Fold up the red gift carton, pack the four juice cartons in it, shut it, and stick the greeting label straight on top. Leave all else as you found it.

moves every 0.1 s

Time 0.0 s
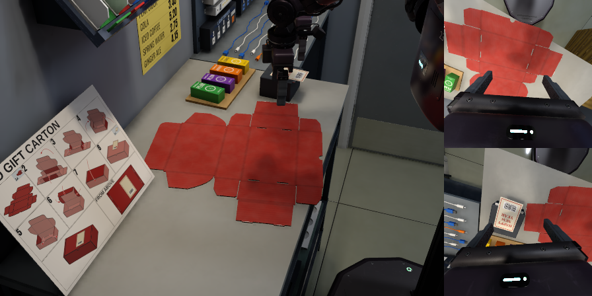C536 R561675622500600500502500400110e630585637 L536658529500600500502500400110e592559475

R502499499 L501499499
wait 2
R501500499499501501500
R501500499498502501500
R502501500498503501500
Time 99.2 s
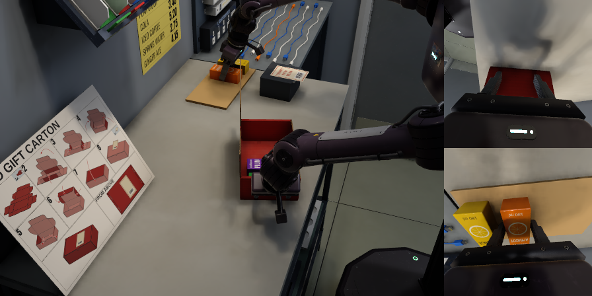C536 R502713653472595512462500408054e592620633 L532712493502582557400500502069e593617422

R502498499500500500496
hold
R501499499500500500496
hold
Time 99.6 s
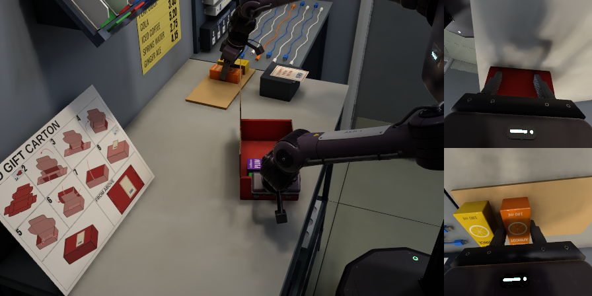C536 R502713653472595512462500408046e591620633 L532712493502582557400500502069e593617422

R502499499500500501496
hold
R502495499501500500496
R503477496
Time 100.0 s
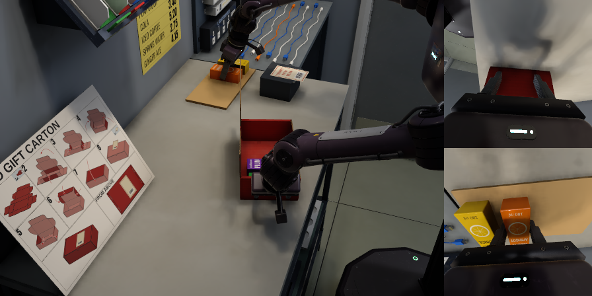C536 R502712653472595512462501407045e592620633 L532712493502582557400500502069e593617422

R504459491
R509462476e509480508
R514475459
R516484451500498500500
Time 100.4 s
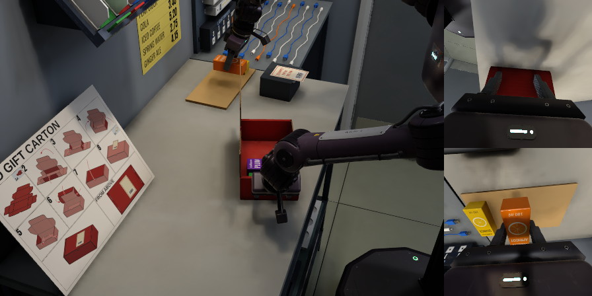C536 R506698640471595512462501407045e597612639 L532712493502582557400500503069e593617422

R516488450499496500500
R517490450499494500500
R519491450500494500500
R521492451500494500500e498494498
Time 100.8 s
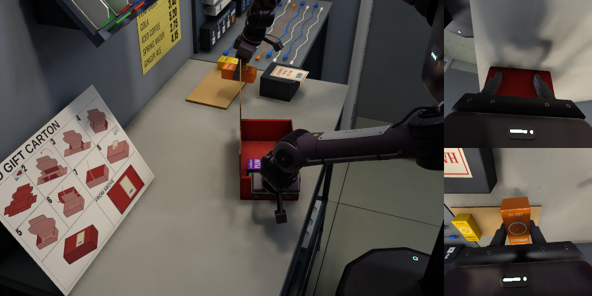C536 R514695618470595510470500405045e601612641 L532712493502582557400500502069e593617422

R523493451500494500500
R524495452500494500500
R524496453500494499500
R524496453500494499500
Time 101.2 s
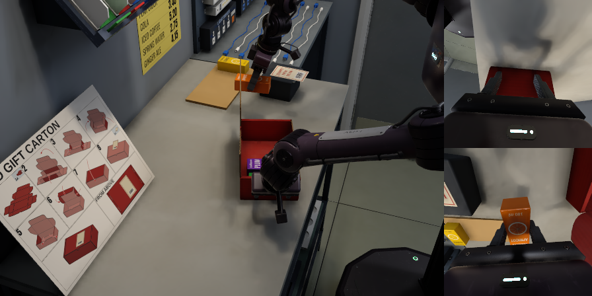C536 R524693597470595507479501402045e600610640 L532712493502582557400500502069e593617422

R524496452500494500500e487495489
R523495451499494500500
R519494450499494500500
R513496449500494500500
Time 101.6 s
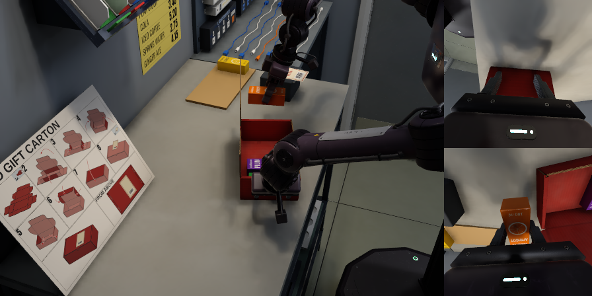C536 R533691575469595504488500401045e593608635 L532712493502582557400500503069e593617422

R507499448500494500500
R501500447500494500500e471497464
R498501448500494500500e471497458
R496502448e474501457
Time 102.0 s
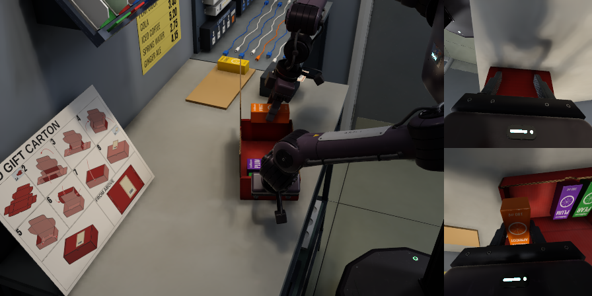C536 R533692551469595502497501400045e581607619 L532712492502582557400500502069e593617422

R496505450e477504455
R497515460e483509462
R498527472e488515470
R498530486
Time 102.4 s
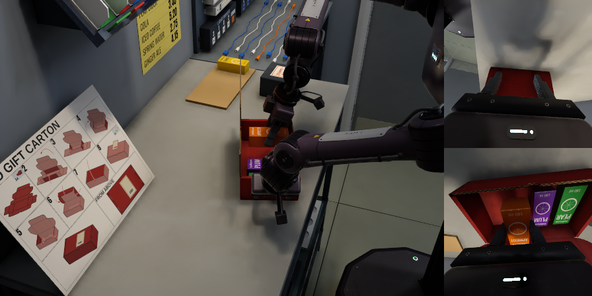C536 R531701535469595502497501400045e573611602 L532712492502582557400500502069e593617422

R499527497
R499524500
R500521499
R500517495
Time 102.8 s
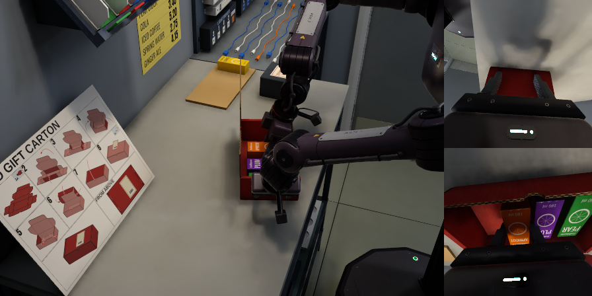C536 R530712534469595501497500400045e572618599 L532712493502582557400500503069e593617422

R501513492
R501507495
R501501499
hold
hold
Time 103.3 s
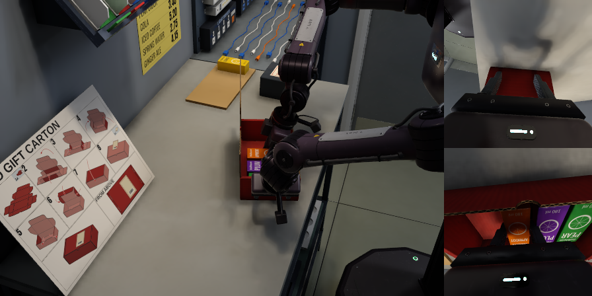C536 R530715532469595501497500400045e572620597 L532712492502582557400500502069e593617422

hold
hold
R501498502
R501497503
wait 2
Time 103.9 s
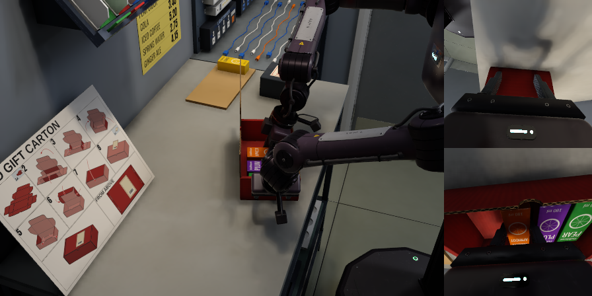C536 R530715533469595501497500400045e572620597 L532712492502582557400500502069e593617422

hold
R501500500500500500510
R501500500500500500506
R501499501
hold
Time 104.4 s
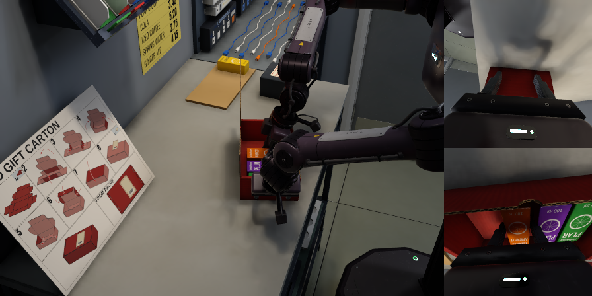C536 R530715533469595501497500400054e572620597 L532712492502582557400500502069e593617422

R501491501
R501471501e499483502
R501455502500500500511
R501453507
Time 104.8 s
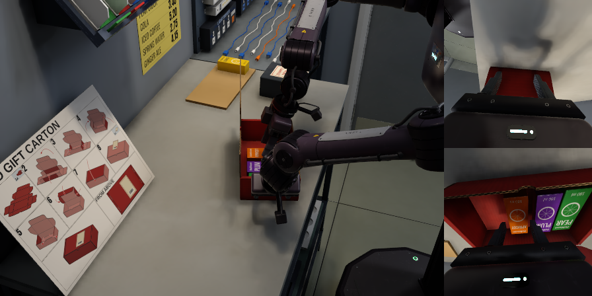C536 R529703533469595501497500400051e572613599 L532712492502582557400500503069e593617422

R499462518
R496478535
R494491547e515493536
R494497551500501500500
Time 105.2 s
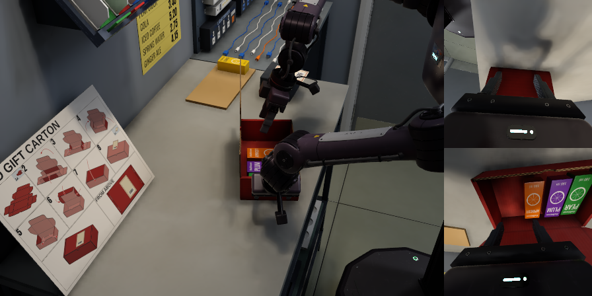C536 R528692546469595501497500400062e577608611 L532712492502582557400500502069e593617422

R494497551500503500500
R495498551500504500500
R495498550500505500500
R494498550500505500500e519500524
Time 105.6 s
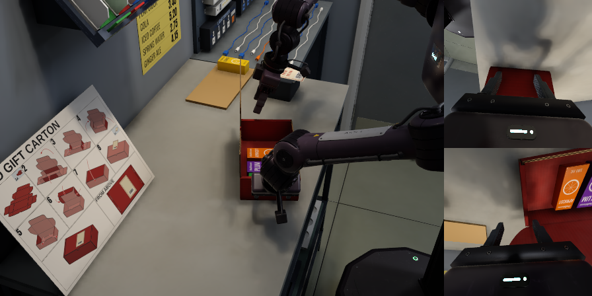C536 R525692569469595503492500400062e586609627 L532712493502582557400500502069e593617422

R493499549500505500500e518498520
R493500549501505500500
R494501550501505500500
R494501550500506500500
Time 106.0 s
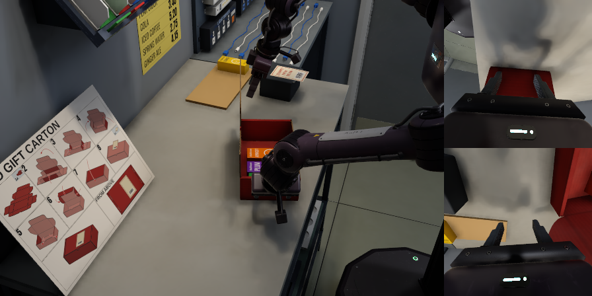C536 R521692592470595505484500401062e595609637 L532712493502582557400500502069e593617422

R494501549500506500500
R494501549500505501500
R494502549500505501500e511499508
R494502549500505500500e507499505
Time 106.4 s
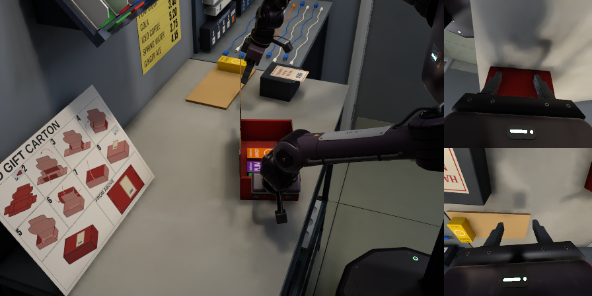C536 R518693614470595507476500403062e603610643 L532712493502582557400500502069e593617422

R493502549501505500500
R494504549501505500500
R493502548500505500500
R494502549500506500500
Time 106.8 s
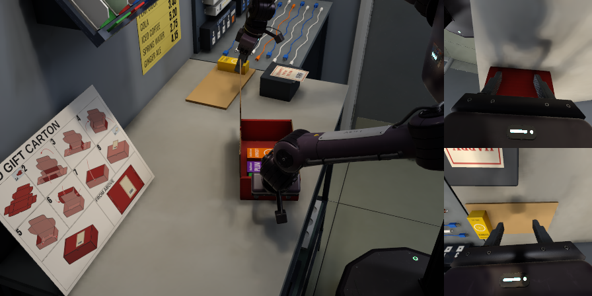C536 R514695636471595510468500405062e605612644 L532712493502582557400500502069e593617422

R494503549501505501500
R494503548501504501500e491500494
R494504548500503500500
R493506547
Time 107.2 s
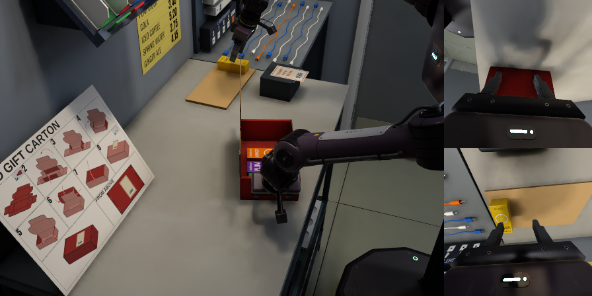C536 R511697659472595511462500407062e603612643 L532712493502582557400500502069e593617422

R495508538
R498503519
R501499504
hold
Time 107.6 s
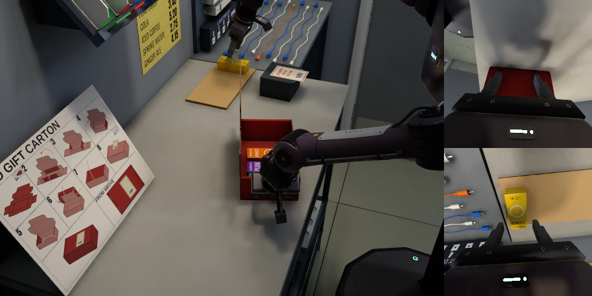C536 R509699669472595511462500407062e599614640 L532712493502582557400500502069e593617422

hold
hold
hold
R502500497
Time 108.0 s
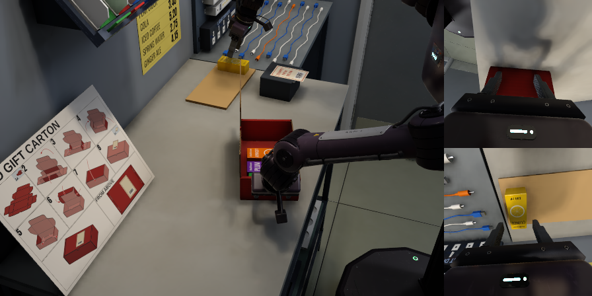C536 R509699669472595512462500407062e599614640 L532712493502582557400500502069e593617422

hold
hold
R500513500
R497527500
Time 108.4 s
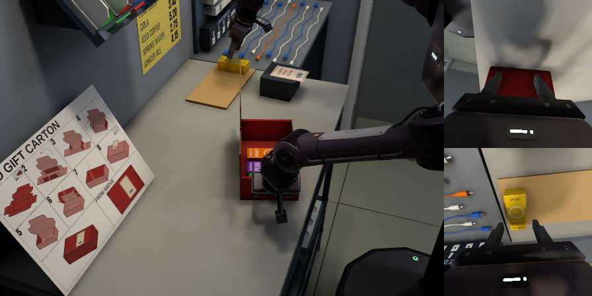C536 R509702669472595512462500407062e598616639 L532712493502582557400500502069e593617422

R497531500
R500526499
R503514499
hold
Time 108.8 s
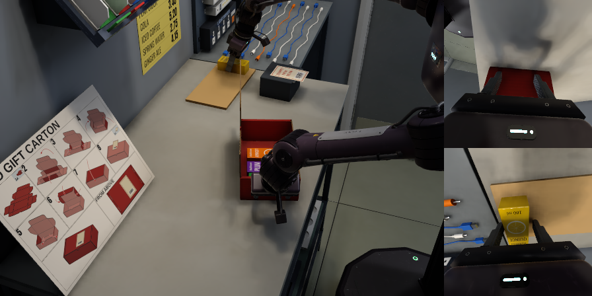C536 R508713669472595512462500407062e595621636 L532712493502582557400500502069e593617422

hold
R501498499500500500496
R501499499
hold
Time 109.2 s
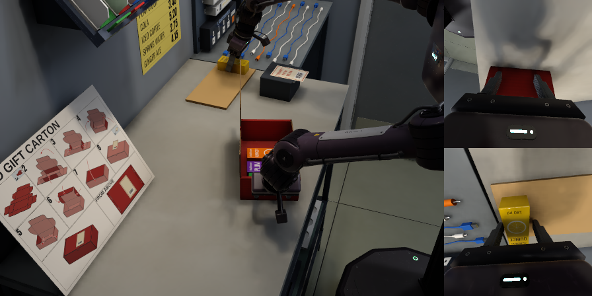C536 R508713669472595512462500407062e594622636 L532712493502582557400500502069e593617422

hold
hold
R502498498500500501496
hold
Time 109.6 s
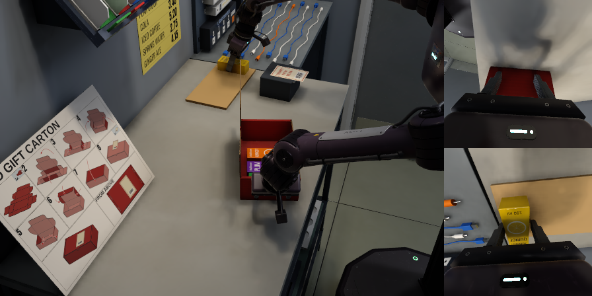C536 R508713669471595512462500407054e595621636 L532712493502582557400500502069e593617422

R502498499501500500496
hold
R501499499500500500496
hold
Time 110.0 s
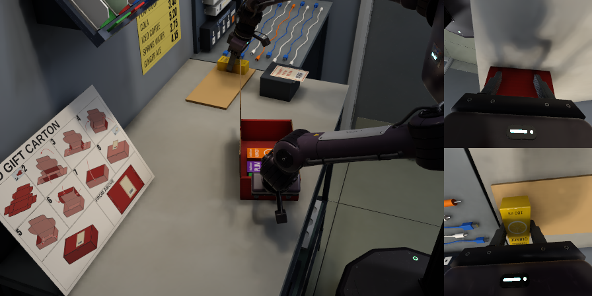C536 R508713669472595512462500407046e595621636 L532712493502582557400500502069e593617422

R502499498500500500496
hold
R502499499500500500496
R502495498
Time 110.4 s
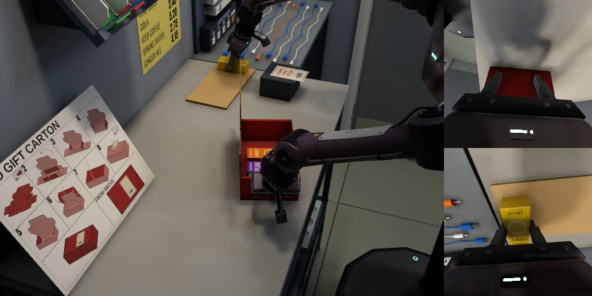C536 R508713669472595512462500407045e595621636 L532712493502582557400500502069e593617422

R502477496
R503459491e507478507
R508460475
R512473458
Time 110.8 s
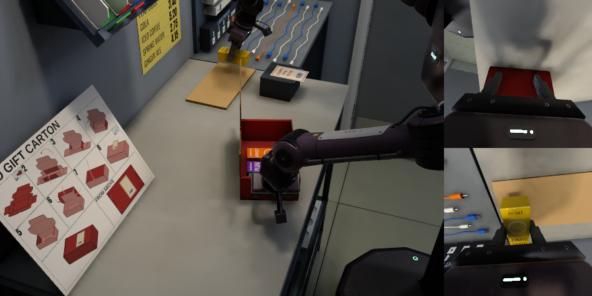C536 R509701664472595512462500407045e600614641 L532712493502582557400500502069e593617422

R513482450500498500500
R512485449500495500500
R511486448500494500500
R512487448499494500500e501493500
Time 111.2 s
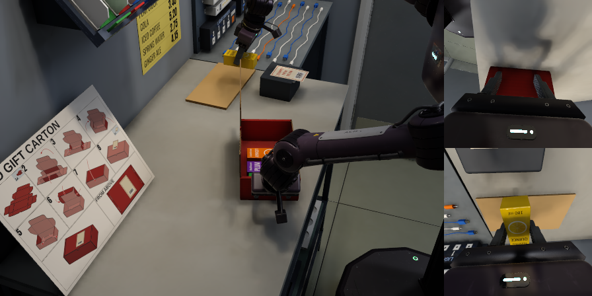C536 R514694642471595511467501405045e607612645 L532712493502582557400500502069e593617422

R513489448499494500500
R514491448500494499500
R513493447500494500500
R513494447500494500500
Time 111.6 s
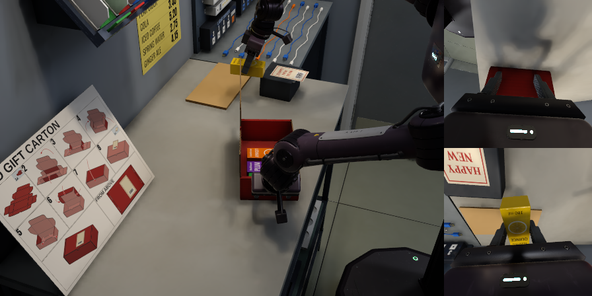C536 R520690619470595508476501403045e606610645 L532712493502582557400500502069e593617422

R514496447500494500500
R515497448499494500500e484495489
R517498449500494500500
R519497449500494500500
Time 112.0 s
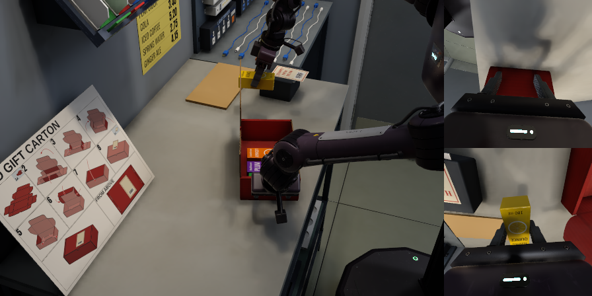C536 R526689596469595505485501401045e601609641 L532712493502582557400500502069e593617422

R520498449500494500500
R519499450500494500500
R513501449499494499500e474496475
R507503447499495500500e470496468
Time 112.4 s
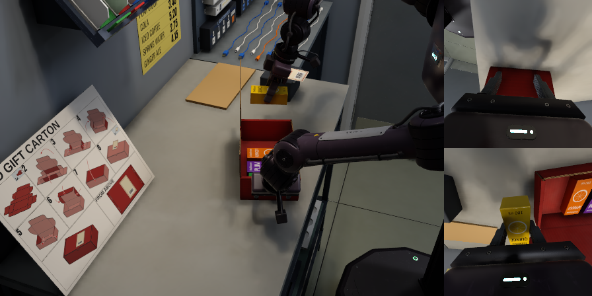C536 R533690573469595502495500400045e592608633 L532712493502582557400500502069e593617422

R500505447500497500500e468499462
R496508450e469504458
R495519459e475509462
R497529472e484514473
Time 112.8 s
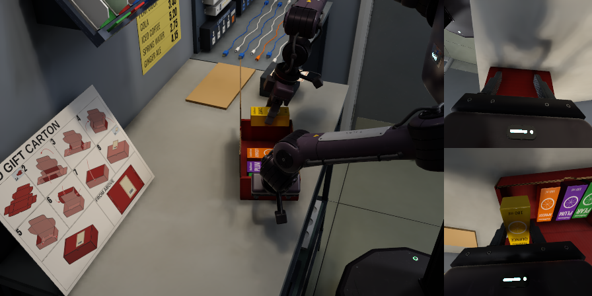C536 R532695551470595502497501400045e579609616 L532712492502582557400500503069e593617422

R498530487e491516484
R499527498e495514492
R499523502
R499521502
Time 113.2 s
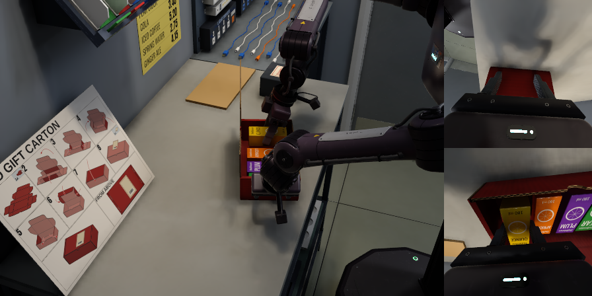C536 R531708548469595501497500400045e576615611 L532712493502582557400500503069e593617422

R500518501
R501514500
R501507500
R501501501
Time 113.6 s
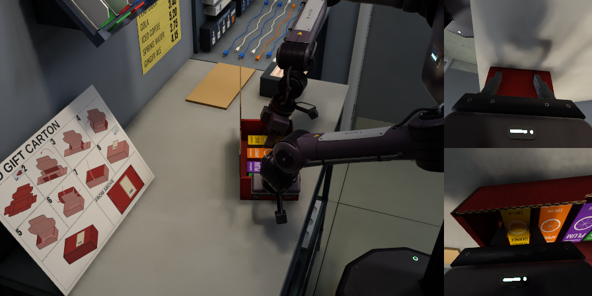C536 R530715547469595501497500400045e576619610 L532712492502582557400500502069e593617422

hold
hold
hold
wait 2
R501498502
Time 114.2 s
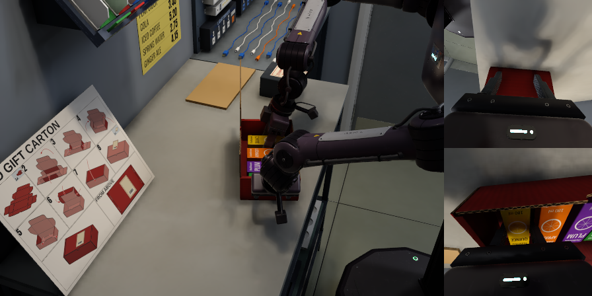C536 R530715548469595501497500400045e576619611 L532712492502582557400500502069e593617422

hold
hold
R501499500
hold
R501499500500499500510 L501495496
